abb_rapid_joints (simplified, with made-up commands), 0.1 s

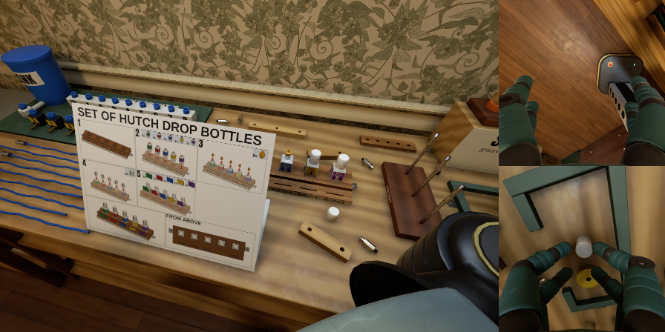R joints 89 124 -94 59 94 -85 -6, 43 -767 66, 0 0 -100, 51 -86 0, 24, tips 19 -20 131, 19 20 131, -19 20 131, -19 -20 131. L joints 31 115 -13 119 -61 96 -69, 328 402 242, 0 0 -100, 0 -100 0, 112, tips 19 66 131, 19 -66 131, -19 -66 131, -19 66 131. Torso joints 679. Base. Head -30 48. Camera 119 -41 519, 58 -34 -74, -51 -86 0
T_ROB_R: MoveAbsJ [88.7,124.0,-94.4,59.1,93.5,-85.5,-5.9], v10, fine, tool0;
T_ROB_R: g_MoveTo 24.0;
T_ROB_R: Set_thumb [18.7,-20.0,130.9];
T_ROB_R: Set_index [18.6,20.3,131.1];
T_ROB_R: Set_middle [-18.6,19.7,131.4];
T_ROB_R: Set_ring [-18.6,-20.4,131.4];
T_ROB_L: MoveAbsJ [30.8,115.0,-13.0,118.8,-61.5,96.2,-69.1], v10, fine, tool0;
T_ROB_L: g_MoveTo 111.7;
T_ROB_L: Set_thumb [18.6,66.1,131.1];
T_ROB_L: Set_index [18.6,-66.1,131.0];
T_ROB_L: Set_middle [-18.6,-66.1,131.0];
T_ROB_L: Set_ring [-18.6,66.1,131.0];
Set_torso [679.4];
Set_base [0.0,0.0,0.0];
Set_head [-30.4,47.5];

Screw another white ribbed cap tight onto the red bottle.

T_ROB_R: MoveAbsJ [88.7,124.1,-94.5,59.6,93.5,-85.4,-5.6], v20, fine, tool0;
T_ROB_R: g_MoveTo 23.9;
T_ROB_R: Set_thumb [18.5,-19.2,131.5];
T_ROB_R: Set_middle [-18.6,19.7,131.3];
Set_base [-0.1,0.0,0.0];
